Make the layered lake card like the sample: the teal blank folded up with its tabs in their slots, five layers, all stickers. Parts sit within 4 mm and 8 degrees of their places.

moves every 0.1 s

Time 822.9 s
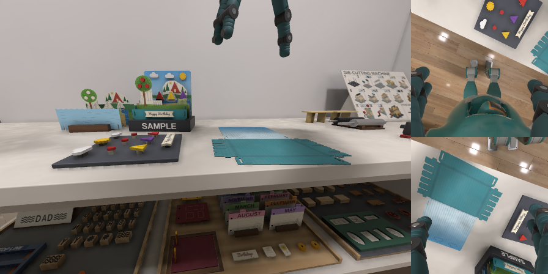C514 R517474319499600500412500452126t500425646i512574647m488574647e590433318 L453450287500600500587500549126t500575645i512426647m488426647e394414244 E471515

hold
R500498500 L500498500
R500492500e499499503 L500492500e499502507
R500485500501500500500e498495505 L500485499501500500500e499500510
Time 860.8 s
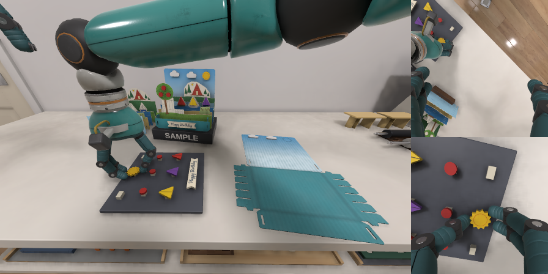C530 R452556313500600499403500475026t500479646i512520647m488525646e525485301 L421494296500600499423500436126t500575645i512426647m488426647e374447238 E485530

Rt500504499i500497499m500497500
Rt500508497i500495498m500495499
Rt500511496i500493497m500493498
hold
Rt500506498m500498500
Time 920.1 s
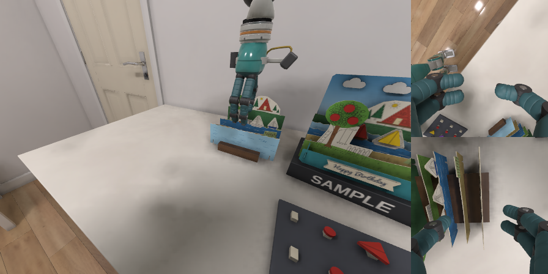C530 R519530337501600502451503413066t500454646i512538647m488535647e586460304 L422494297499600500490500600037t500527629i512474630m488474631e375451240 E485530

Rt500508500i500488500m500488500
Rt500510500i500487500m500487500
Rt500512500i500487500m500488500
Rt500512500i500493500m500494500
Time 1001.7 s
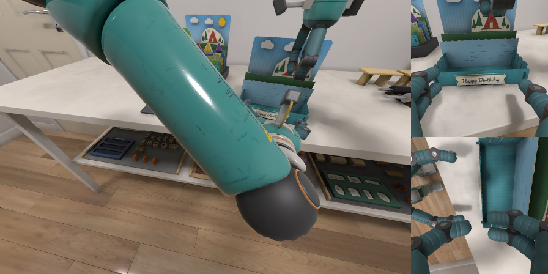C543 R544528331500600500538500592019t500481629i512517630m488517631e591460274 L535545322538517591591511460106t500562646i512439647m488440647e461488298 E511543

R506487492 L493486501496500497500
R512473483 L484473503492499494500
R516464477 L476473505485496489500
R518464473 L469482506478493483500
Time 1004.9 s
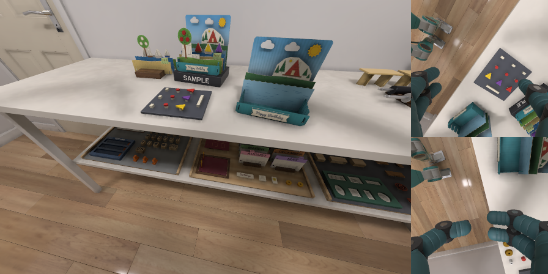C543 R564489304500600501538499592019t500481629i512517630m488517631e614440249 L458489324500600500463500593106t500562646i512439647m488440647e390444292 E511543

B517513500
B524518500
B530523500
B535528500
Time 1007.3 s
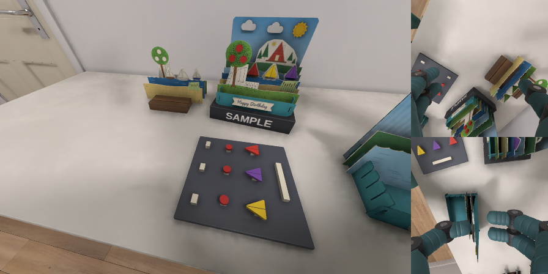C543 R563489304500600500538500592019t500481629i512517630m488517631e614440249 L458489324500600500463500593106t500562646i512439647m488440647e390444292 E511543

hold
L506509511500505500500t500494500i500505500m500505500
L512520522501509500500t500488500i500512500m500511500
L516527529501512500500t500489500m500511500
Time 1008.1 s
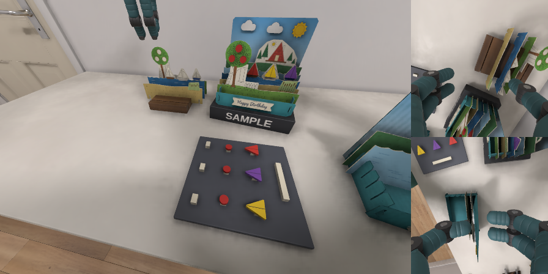C543 R563489304500600500538500592019t500481629i512517630m488517631e614440249 L469508344501600502493498600071t500548646i512460647m488459647e404454301 E511543

L518529533502514500500t500492500i500512500m500512500
L518528532503514500500t500492500i500512500m500512500e530512510
L517527530503513500500t500491500i500512500m500512500
L514524526502511500500t500488500i500512500m500513500
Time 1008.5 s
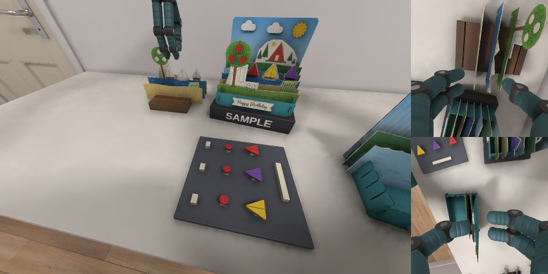C543 R563489304500600500538500592019t500481629i512517630m488517631e614440249 L476520358501600504513496599047t500538646i512474647m488473647e417460306 E511543

L510521520501508500500t500488500i500511500m500512500
L506511511501504500500t500488500i500506500m500506500
L502503503t500487500i500505500m500505500
Lt500497499i500504499m500504499
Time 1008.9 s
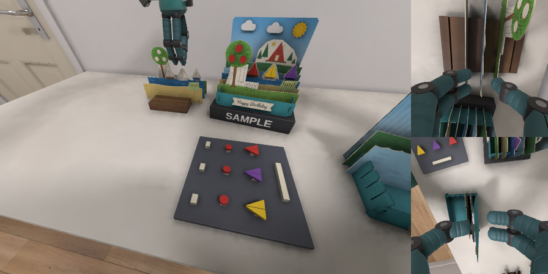C543 R563489304500600500538500592019t500481629i512517630m488517631e614440249 L479524362501600505519495598023t500522646i512483647m488482647e423463307 E511543

L500500500501500500500t500490497i500510497m500510497
L500500500t500497499i500502499m500502499
Lt500489497i500506498m500506498
L499501500t500500501i500496501m500496501
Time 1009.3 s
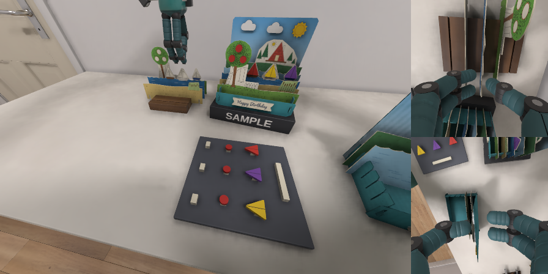C543 R563489304500600500538500592019t500481629i512517630m488517631e614440249 L478524362501600505519495598010t500515643i512489645m488488645e423463307 E511543

L499509503t500498500i500501500m500501500
L498519505t500503502i500495501m500495501
L498524504i500496501
L499523503500501499500
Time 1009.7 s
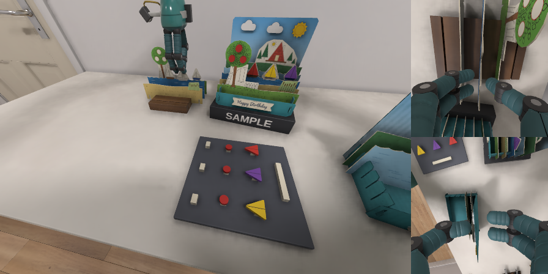C543 R563489304500600500538500592019t500481629i512517630m488517631e614440249 L478532363501600505519495598016t500517645i512484646m488484646e424467307 E511543

L500518502
L500513501500500500500
L500506500
L500502500
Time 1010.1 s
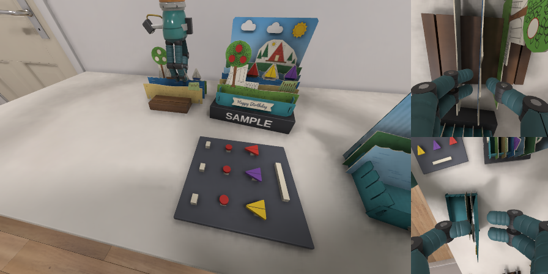C543 R563489304500600500538500592019t500481629i512517630m488517631e614440249 L478537364501600505519495598017t500517645i512483646m488484646e425470306 E511543

hold
Lt500496500i500503500m500503500
Lt500495500i500504500m500504500
Li500504500
Lt500495500i500504500m500504500
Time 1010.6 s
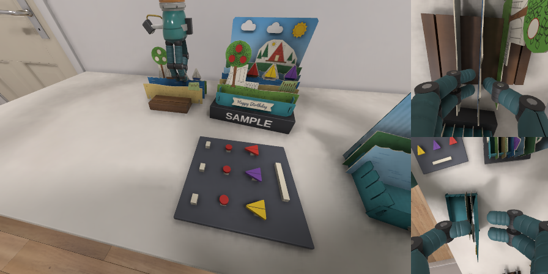C543 R563489304500600500538500592019t500481629i512517630m488517631e614440249 L478537364501600505519495598009t500513645i512487646m488487646e425470306 E511543

Lt500495500i500504500m500504500
Lt500495500i500504500m500504500
Lt500495500i500505500m500504500
Lt500496500i500505500m500504500
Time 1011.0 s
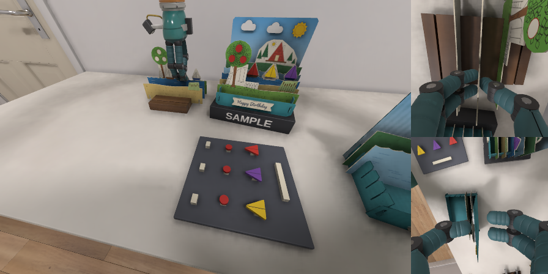C543 R563489304500600500538500592019t500481629i512517630m488517631e614440249 L478537364501600505519495598000t500508646i512491647m488491646e425470306 E511543

Lt500501500i500502500m500504500
L500497500t500497498i500502499m500502499
L500494500t500490495i500506497m500505497
L500489500t500484492i500510495m500508495
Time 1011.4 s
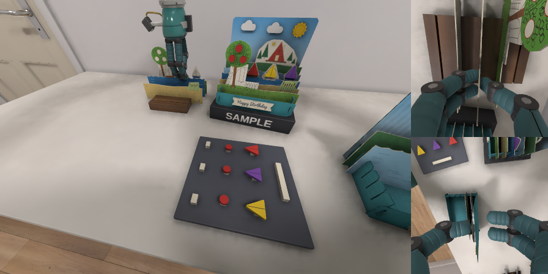C543 R563489304500600500538500592019t500481629i512517630m488517631e614440249 L478535364501600505519495598000t500507645i512492646m488492646e425470306 E511543

L500485500i500511495m500509496
L500478500m500510496
L500476500
L500484500e500488501
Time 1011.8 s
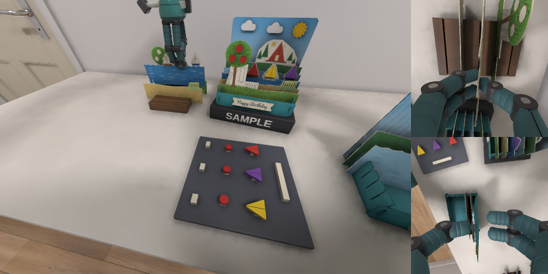C543 R563489304500600500538500592019t500481629i512517630m488517631e614440249 L478526364501600505519495598000t500506645i512492646m488492646e424466307 E511543

L500495500
hold
hold
L499482499498491495500
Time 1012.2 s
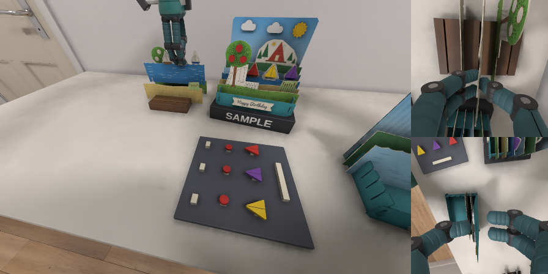C543 R563489304500600500538500592019t500481629i512517630m488517631e614440249 L478525364502600505517495598000t500506645i512492646m488492646e424464307 E511543

L498463497497482490500
L497452496495477488500
L497451494493474487500
L496451490491474487500
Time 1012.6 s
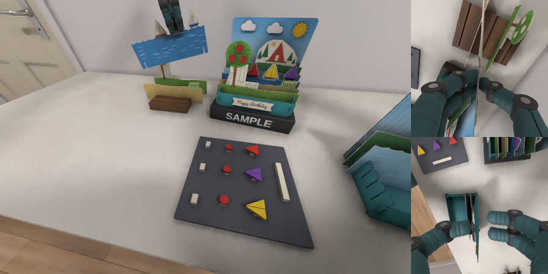C543 R563489304500600500538500592019t500481629i512517630m488517631e614440249 L477504361520598501481503598000t500506645i512492646m488492646e416458305 E511543

L494453483490474487500e473484492
L490465471489474488500e461489487
L487481461488475488500e452499481
L487506459486476488500e451511478
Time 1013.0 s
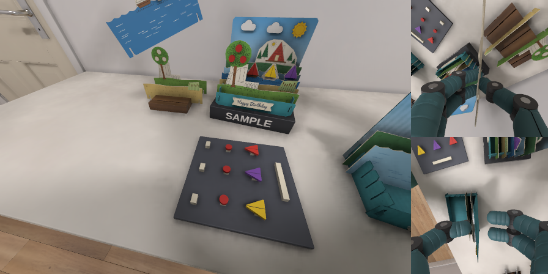C543 R563489304500600500538500592019t500481629i512517630m488517631e614440249 L473492348539592496448525582000t500506645i512492646m488492646e400454300 E511543

L488526462484476488500e454517476
L491542469483476489500
L493546477482477489500
L494549482481478489500
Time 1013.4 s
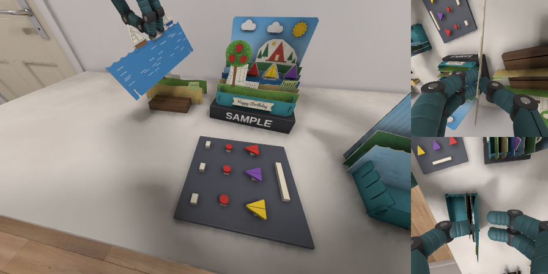C543 R563489304500600500538500592019t500481629i512517630m488517631e614440249 L470509335556582491431553549000t500506645i512492646m488492646e383462290 E511543

L494550484481479489500
L495546486481481491500
L496539488483485492500e491519488
L497524493490491495500
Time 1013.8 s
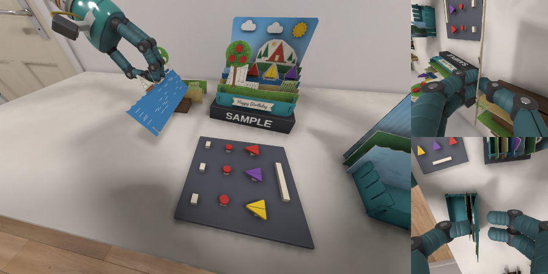C543 R563489304500600500538500592019t500481629i512517630m488517631e614440249 L468528330569571487430570514000t500506645i512492646m488492646e377473283 E511543

hold
L500501500
hold
B499500500
B490500500
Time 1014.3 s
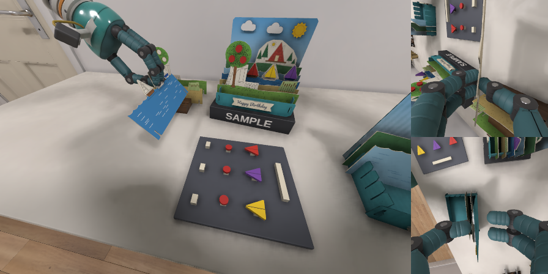C543 R563490304500600500538500592019t500481629i512517630m488517631e614440249 L468529330569571487430571513000t500506645i512492646m488492646e376474282 E511543

B476500501
B462500502
B454500503
B455500502
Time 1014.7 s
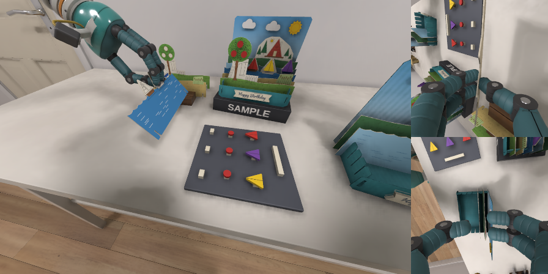C543 R563489304500600500538500592019t500481629i512517630m488517631e614440249 L468528330569571487430571514000t500506645i512492646m488492646e376474282 E511543

B466501501
L501502503 B483501501
hold
hold
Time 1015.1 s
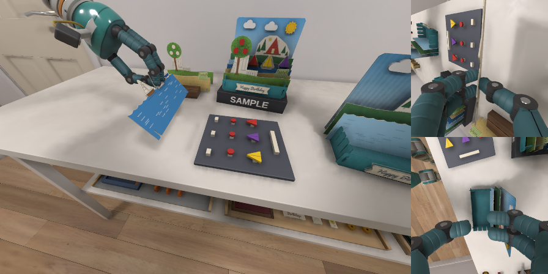C543 R563489304500600501538499592019t500481629i512517630m488517631e614440249 L468528330569571487430571514000t500506645i512492646m488492646e376474283 E511543

hold
hold
hold
hold
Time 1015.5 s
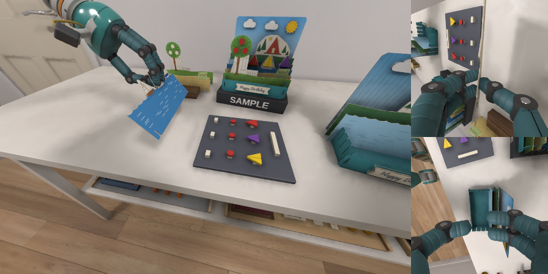C543 R563489304500600500538500592019t500481629i512517630m488517631e614440249 L468528330569571487430571514000t500506645i512492646m488492646e376474283 E511543

Lt500488494i500512494
hold
hold
L500512497
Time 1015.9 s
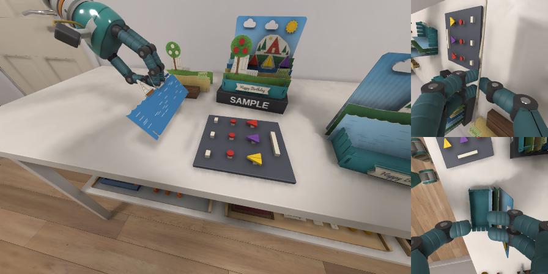C543 R563489304500600500538500592019t500481629i512517630m488517631e614440249 L468529330569571487430571513000t500506645i512493646m488492646e376474282 E511543

L499522494500501500500
L499518495
hold
hold
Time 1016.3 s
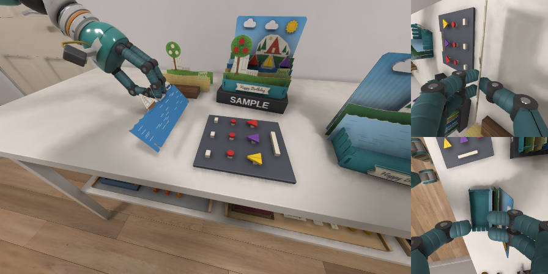C543 R563489304500600500538500592019t500481629i512517630m488517631e614440249 L468535328569571486431571514000t500506645i512493646m488492646e376477282 E511543

hold
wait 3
L500499501
hold
hold
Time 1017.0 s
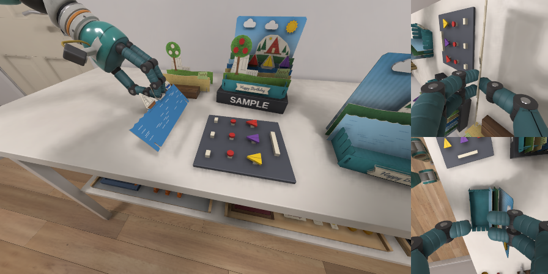C543 R563489304500600500538500592019t500481629i512517630m488517631e614440249 L468535328569571486431571514000t500506645i512493646m488492646e376477282 E511543

hold
L500508500
L500515500499500500500
L500518500
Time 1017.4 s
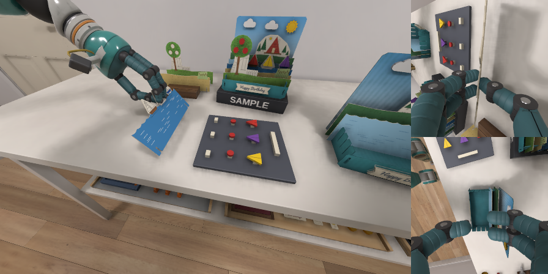C543 R563489304500600500538500592019t500481629i512517630m488517631e614440249 L468539328569571486431571513000t500506645i512493646m488492646e377479282 E511543

L500517500
L496519501
L492519501
L491516501
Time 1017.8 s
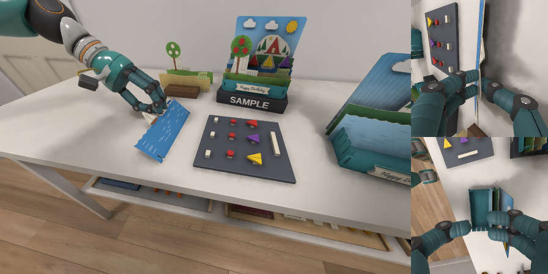C543 R563489304500600500538500592019t500481629i512517630m488517631e614440249 L465547328569571486431571513000t500506645i512493646m488492646e378484281 E511543

L493514501e500504499
L496511501i500510495m500510495e501502500
L497509501t500490495i500508497m500508497
Lt500496498i500502499m500502499
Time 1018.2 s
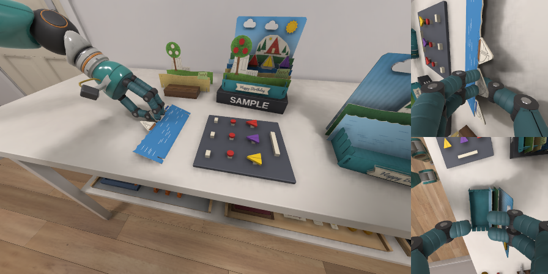C543 R563489304500600500538500592019t500481629i512517630m488517631e614440249 L463551329569571486431571514000t500508646i512493645m488493646e378485281 E511543

Lt500500499i500499500m500499500
Lt500501499i500498500m500498500
Lt500502499i500497500m500496500
Lt500503499i500496500m500496500
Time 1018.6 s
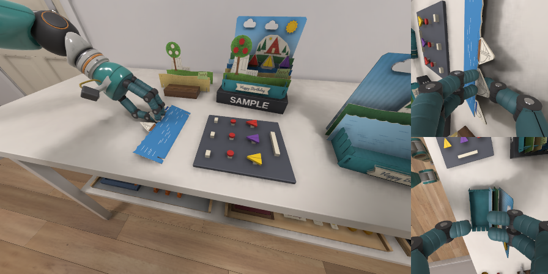C543 R563490304500600500538500592019t500481629i512517630m488517631e614440249 L463551329569571486431571513003t500511645i512491646m488490646e378486281 E511543

L500500500t500502500i500496500m500496500
Li500498500m500499500
L499500500t500504501i500497501m500498501
L493499501t500504500m500498501
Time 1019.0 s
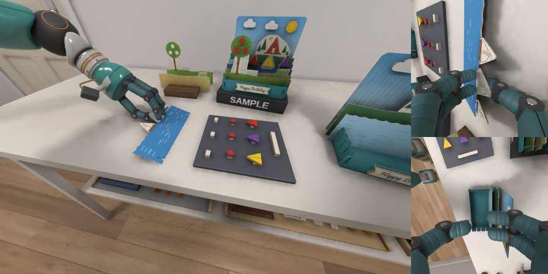C543 R563490304500600500538500592019t500481629i512517630m488517631e614440249 L463551329569571486431571514010t500514645i512487646m488487646e378486281 E511543

L487499503t500505500i500495501m500496501
L481498504t500504500m500496500
L477498504t500504500i500496500m500496500
L476495505t500504500i500496500m500495500
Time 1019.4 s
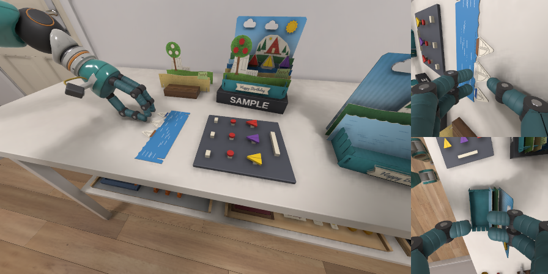C543 R563489304500600500538500592019t500481629i512517630m488517631e614440249 L454550331569571486431571513019t500519645i512483646m488483646e376485279 E511543

L478492505
L481483504
L486476503m500499500e492483497
L492482501
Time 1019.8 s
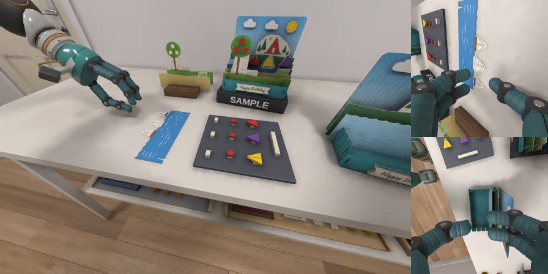C543 R563489304500600500538500592019t500481629i512517630m488517631e614440249 L447542332569571486431571514024t500521645i512480647m488480647e372480277 E511543

hold
L500500500
hold
L503500500500500501500t500504500i500495500m500496500
L516499495501500504500t500507500i500493500m500494500
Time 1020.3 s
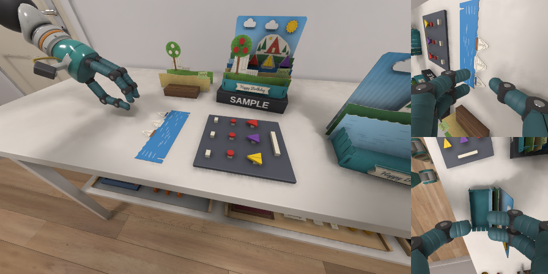C543 R563489304500600500538500592019t500481629i512517630m488517631e614440249 L447542332569571486430570513026t500522645i512479647m488479647e372478277 E511543

L531498490502500508500t500506500
L541497487502500512500
L546496486502500513500
L548496486503500514500m500499500e525490526
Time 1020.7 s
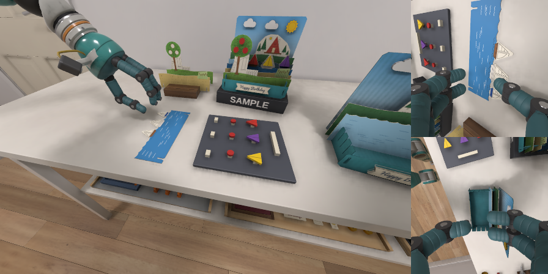C543 R563489304500600500538500592019t500481629i512517630m488517631e614440249 L463541327557582488420558516037t500528645i512473647m488474647e377476283 E511543

L548497486503500514500e531491528
L548497485503500513500e537494529
L548497485502499513500e543496529
L548497485502499514500e550496529
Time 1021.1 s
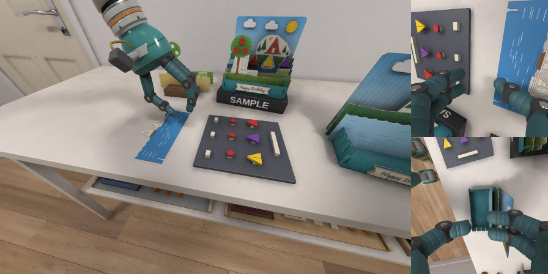C543 R563489304500600500538500592019t500481629i512517630m488517631e614440249 L484540321539592492410539518038t500528645i512473647m488473647e393473295 E511543

L548496486502500514500e556495526
L547497486502500513500e560495522
L547497486503500513500
L548498486503500513500
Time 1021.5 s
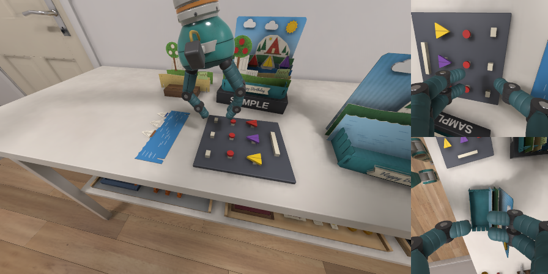C543 R563490304500600500538500592019t500481629i512517630m488517631e614440249 L504539315518598496404519519038t500528645i512473647m488473647e419471305 E511543

L546497486503500513500
L540498488502500511500
L531498490501500509500
L517499494501500505500
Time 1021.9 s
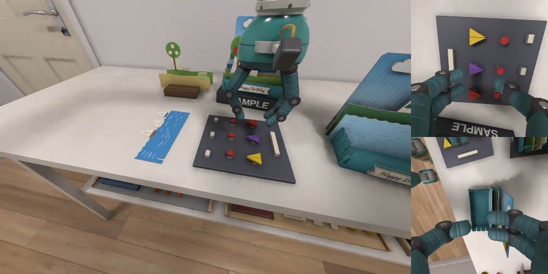C543 R563490304500600500538500592019t500481629i512517630m488517631e614440249 L521538309501600499402501520038t500528645i512473647m488473647e445469306 E511543

hold
hold
hold
L500510502
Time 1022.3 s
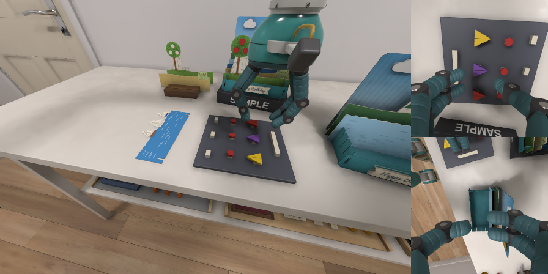C543 R563490304500600500538500592019t500481629i512517630m488517631e614440249 L522538309500600500402500520038t500528645i512473647m488473647e447469306 E511543

L499521503
L498526502
L499524501e500510499
L500519500
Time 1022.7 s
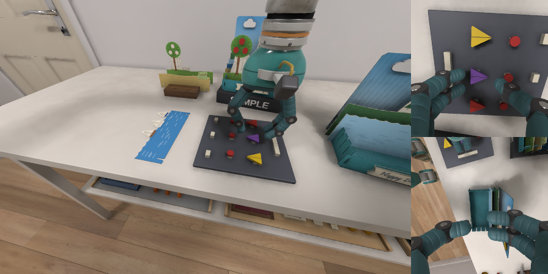C543 R563489304500600500538500592019t500481629i512517630m488517631e614440249 L522547310500600500402500520038t500528645i512473647m488473647e448474305 E511543

L500513500
L500507500
hold
hold
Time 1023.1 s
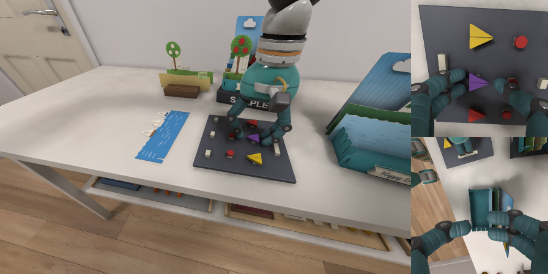C543 R563489304500600500538500592019t500481629i512517630m488517631e614440249 L522551310500600500402500520038t500528645i512473647m488473647e448475305 E511543

Lt500496500i500504500m500504500
Lt500495500i500505500m500505500
Lt500495500i500505500m500505500
Lt500495500i500505500m500505500
